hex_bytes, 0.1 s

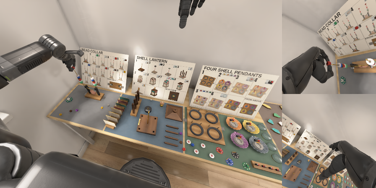R 116 78 348, 0 100 0, 25 0 97, 96, tips 15 -12 123, 21 106 124, 4 106 125, -13 107 122, -28 104 102. L -437 403 552, -24 97 -4, 16 0 -99, 4, tips 17 -33 106, 18 -60 108, 6 -44 67, -10 -42 60, -22 -40 54. Base. Head 15 49. Camera 657, 0 76 65, 100 0 0

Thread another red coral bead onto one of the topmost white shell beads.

80080080080080080000080080080080080080080080080080080080080080080080A800826800800800FF4800800800800800800800800800800800800800800800800800800800800
